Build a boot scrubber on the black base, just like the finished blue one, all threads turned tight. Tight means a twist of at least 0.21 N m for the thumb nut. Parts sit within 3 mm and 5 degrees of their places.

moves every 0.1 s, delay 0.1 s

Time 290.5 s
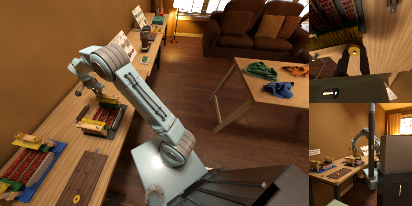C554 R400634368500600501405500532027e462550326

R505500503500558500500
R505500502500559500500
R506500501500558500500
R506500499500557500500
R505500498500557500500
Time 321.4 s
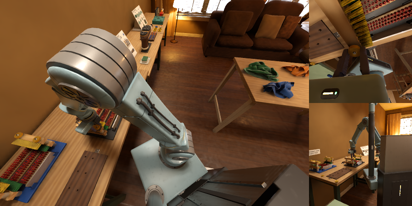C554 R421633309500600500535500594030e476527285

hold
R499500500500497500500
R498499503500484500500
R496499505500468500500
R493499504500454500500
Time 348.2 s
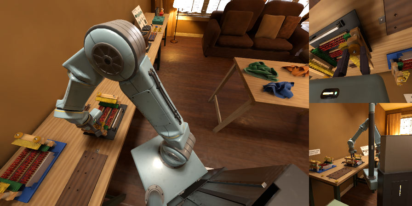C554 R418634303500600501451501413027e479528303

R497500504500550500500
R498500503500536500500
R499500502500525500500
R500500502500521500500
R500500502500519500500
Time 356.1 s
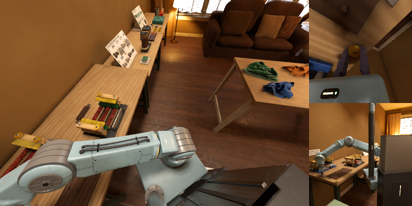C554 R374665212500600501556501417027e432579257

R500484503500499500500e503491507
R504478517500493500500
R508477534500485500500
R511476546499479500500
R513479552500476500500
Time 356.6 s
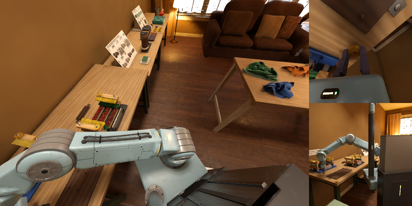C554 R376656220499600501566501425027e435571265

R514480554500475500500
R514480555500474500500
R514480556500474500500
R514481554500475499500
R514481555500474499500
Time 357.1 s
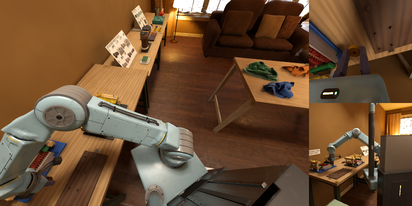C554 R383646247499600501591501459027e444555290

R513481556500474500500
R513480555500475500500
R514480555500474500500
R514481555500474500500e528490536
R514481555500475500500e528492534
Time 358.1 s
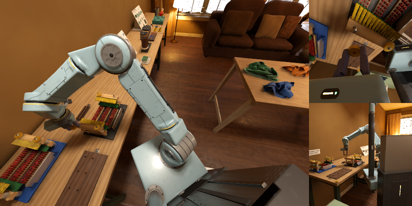C554 R398625306500600501586500551027e471542325

hold
hold
R500500500
hold
R498501502
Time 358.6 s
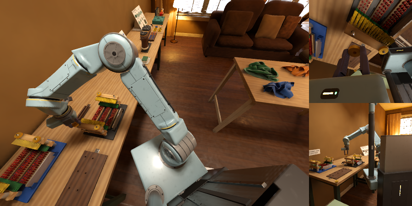C554 R399625309500600501584500555027e472542326

R496502504500499500500
R494504508
R493505511
R493507510
R496508506
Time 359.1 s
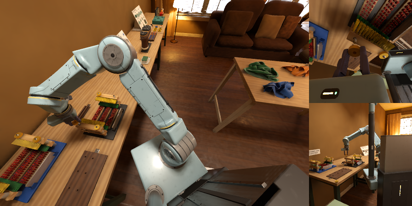C554 R396627312500600501583500555027e470544328

R498506502
R500504500
R500504500
R500504500
R500504500
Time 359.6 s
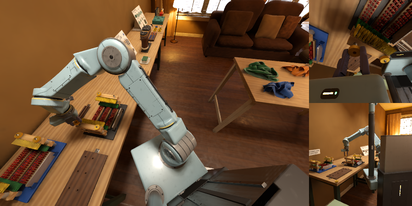C554 R395630313500600501583500555027e468546329

R500504500
hold
R500501500
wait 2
R500503500
R500506500499501500500
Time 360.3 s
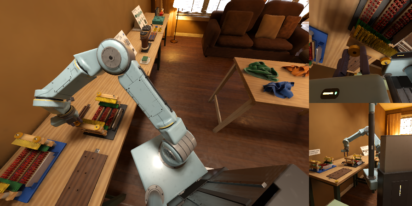C554 R395631313500600501583500555027e468547329

R501506499500511500500
R501504498500524500500
R501501496500537500500
R501501495500545500500
R500501494500549500500e498494488
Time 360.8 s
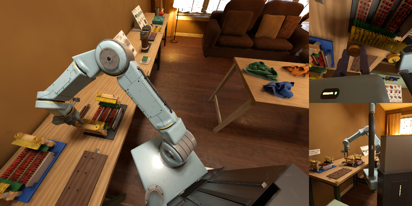C554 R396634312500600500597500524027e467546327

R499501494500550500500
R497501494500551500500
R496501495500552500500
R495501496500552500500
R495501497500553500500
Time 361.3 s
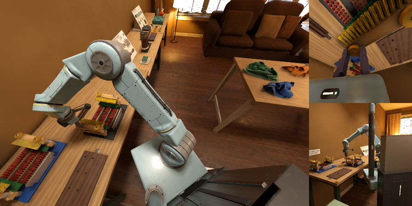C554 R395633309500600500575501434027e466543319

R494501498500554500500
R494501499500555500500
R493501500500556500500
R494501502500556500500e492501488
R494501503500557500500
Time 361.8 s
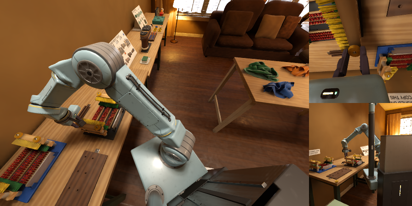C554 R392633308499600501481501402027e462541309

R495501504500557500500
R496501505500557500500
R497501506500557500500
R498501506500556500500
R500501506500556500500
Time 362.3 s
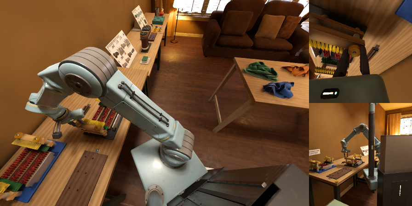C554 R390634311500600501404500472027e459541301

R501501506500557500500
R503501506499557500500
R504501505500556500500
R505501504500557500500
R505501503500557500500
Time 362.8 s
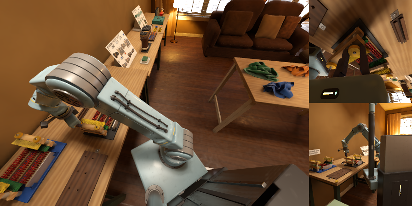C554 R390633314500600501430500571027e457541293

R506501501500556500500e499499486
R506501500500553500500e500499487
R505501499500542500500
R503501499500529500500
R501501499500514500500
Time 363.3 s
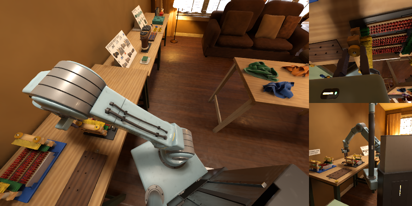C554 R393633315500600500521500598027e457540286

hold
hold
R500500500500500500500
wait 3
R500500500500500500514
hold
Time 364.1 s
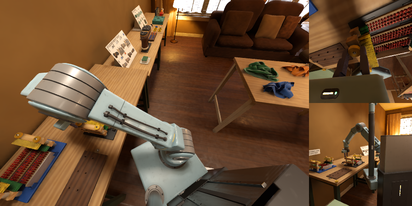C554 R394633315500600500534500594027e457540284

hold
hold
R499500500500497500500
R498500503500483500500
R496500505500468500500
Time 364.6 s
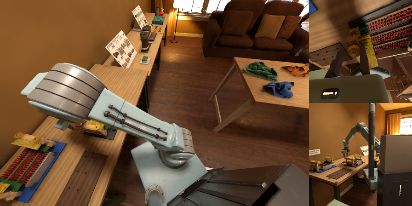C554 R394633315500600500529500596041e457540285

R494500504500455500500
R491500500500446500500
R491500497500442500500
R492500495500442500500
R493500493500443500500
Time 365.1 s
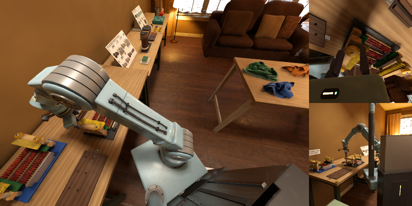C554 R390633315500600501439500579041e457541293

R495500492500442500500
R497500491500441500500
R499500490500442500500
R501500490500442499500
R503500491500442499500
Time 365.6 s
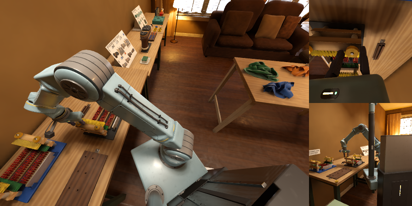C554 R388633310500600501402500480041e458542300

R505500492500442500500
R507500493500442500500
R509500495500442500500e509499517
R509500497500444500500e509499518
R509500500500445500500
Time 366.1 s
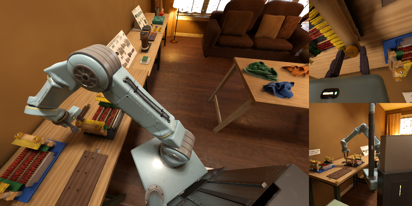C554 R391633307500600501464501407041e461541307

R509500500500445500500
R509500503500445500500
R508500505500446500500
R506500506500447500500
R505500506500449500500
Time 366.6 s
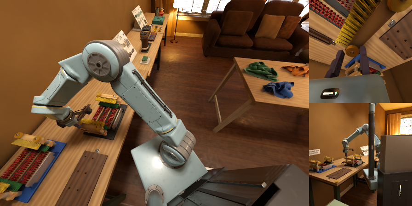C554 R396634308500600501571501429041e466542316

R504500507499450500500
R502501509499450500500
R501501509500451500500
R500500507500456500500
R498499506500462500500
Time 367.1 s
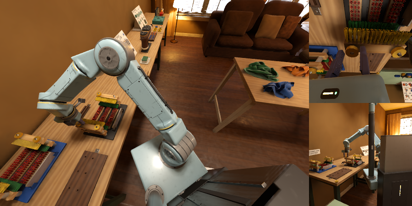C554 R398634312500600500599500517041e468545326

R496500503500478500500
R495501499500493500460
R496501498
hold
hold
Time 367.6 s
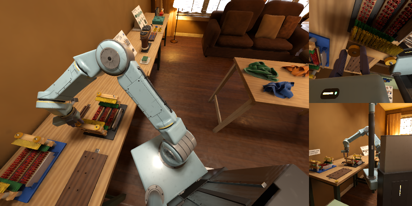C554 R396634313500600500590500543028e467547329

hold
hold
R499500499500503500500
R500500498500516500500e500499498
R500500496500531500500
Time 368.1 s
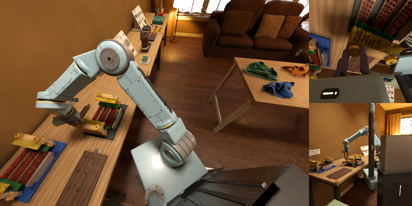C554 R396634313500600500592500538027e467547328

R500500495500542500500
R499500494500549500500
R498500494500551500500
R497500495500553500500
R496500495500553500500
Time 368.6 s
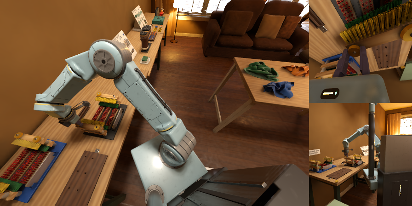C554 R396634310500600500589500455027e466544322

R495500496500553500500
R494500497500553500500e494498486
R494500498500555500500e494498486
R494500499500556500500e494498485
R494500501500556500500
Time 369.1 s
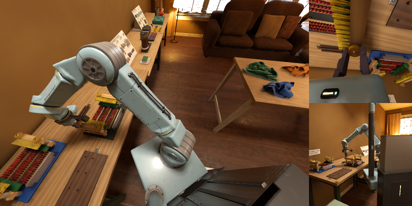C554 R393634308500600501507501400027e464542313

R494500502500555500500
R494500503500557500500
R495500504500558500500
R496500505500558500500
R498500506500558500500
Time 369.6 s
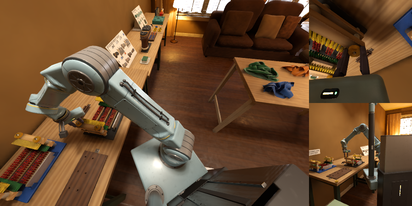C554 R390634310500600501415501448027e460541304

R499500506500558500500
R501500506500558500500
R502500506500557500500
R503500505500558500500
R504500504500559500500e499499488
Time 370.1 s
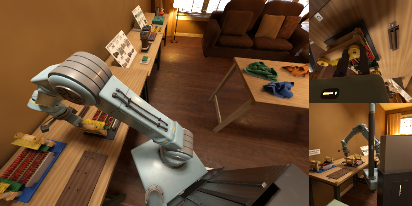C554 R390634313500600501415500553027e458541296

R505500503500558500500
R506500502500558500500
R506500501500557500500
R505500500500549500500
R504500499500538500500
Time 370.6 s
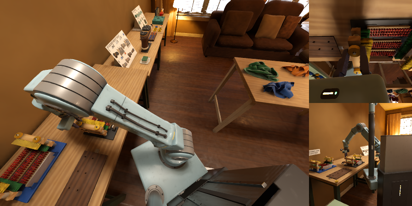C554 R393634315500600500508500600027e457541288

R502500499500521500500
hold
hold
R499500500500499500514
hold
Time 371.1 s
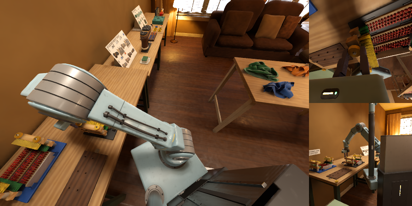C554 R394634315500600500534500594027e456541284

hold
hold
R500500500500496500500
R498499503500482500500
R496499505500467500500
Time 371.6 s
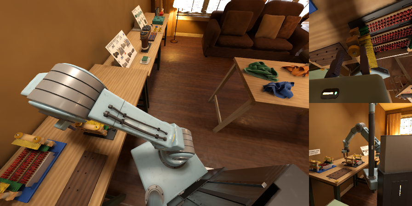C554 R394634315500600500528500596041e457541285

R494499504500454500500
R491500500500445500500
R491500497500442500500
R492500495500442500500
R493500493500441500500
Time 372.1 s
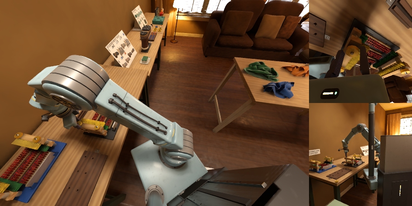C554 R390633315500600501438499578041e457541293

R495500492500442499500
R497500491500442499500
R499500490500442500500
R502500490499442500500e505499516
R504500491500442500500e506499517
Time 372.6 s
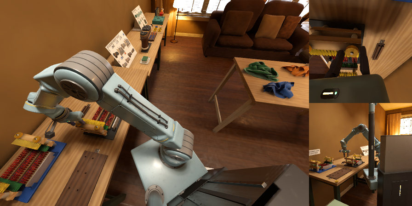C554 R388633310500600501403500478041e458542300

R506500493500442500500
R507500493500442500500
R508500495500443500500
R509500497500445500500
R509500499500445500500
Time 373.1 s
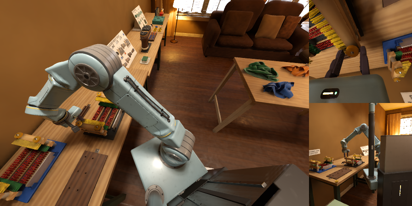C554 R392634307500600501476501403041e461541308

R509500501500444500500
R508500503500446500500
R508500505500447500500
R507500506500448500500
R505500507500450500500
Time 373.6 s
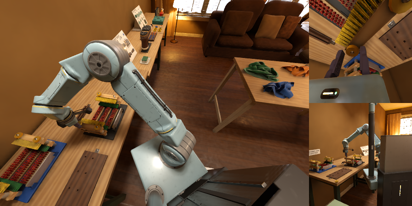C554 R396634308500600501572501430041e466542317

R504500508500449500500
R502500508500450500500
R501500508500450500500
R499501507500456500500
R498500506500464500500
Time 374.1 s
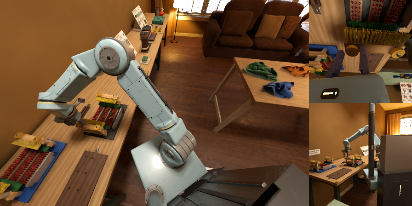C554 R398634312500600501598500519041e468545326

R495500502500480500500e498508509
R495501499500494500460
R497501498
R499500499
hold
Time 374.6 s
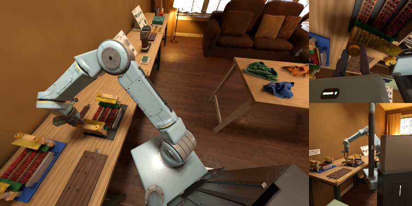C554 R396634313500600501590500543027e467548330

hold
hold
R499500500500504500500
R500500498499518500500
R500500496500533500500
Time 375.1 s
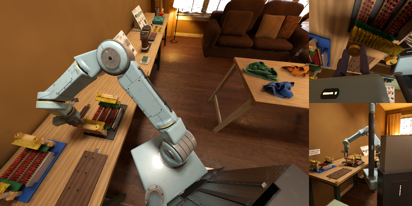C554 R396634313500600501593500538027e467548329

R500500495500543500500
R499500495500549500500
R498500495500552500500
R497500495500553500500
R496500495500553500500
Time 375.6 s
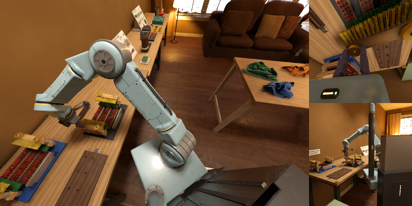C554 R396634310500600501589501454027e466544322

R495500496500554500500
R494500497500554500500
R494500499500554500500e494499487
R494500500500555500500
R494500501500555500500
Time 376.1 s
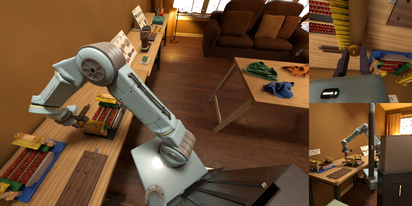C554 R393634308500600501515501401027e463542313

R494500502500556500500
R494500504500557500500
R495500505500558500500
R497500506500558500500
R498500506500559500500
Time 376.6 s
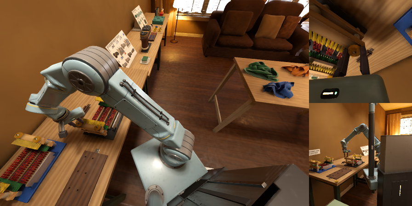C554 R390634310500600501414501449027e460541304

R499500507500558500500
R501500506500557500500
R502500506500558500500e498499488
R503500506500559500500e498499488
R504500505500558500500e498499486
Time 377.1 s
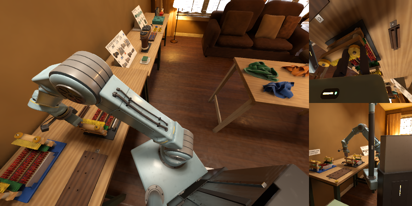C554 R390634313500600500417500556027e458541297

R505500503500557500500e498499485
R506500502500558500500e499499483
R506500501500556500500e498499483
R505500500500548499500e498500485
R504500499500537500500
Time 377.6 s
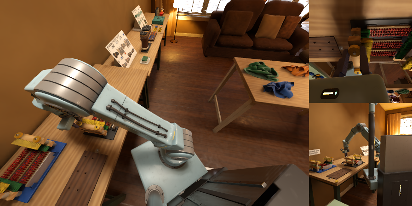C554 R393634315500600500510500600027e457541288

R501500499500519500500
R500500500
hold
hold
R499500500500499500514
hold
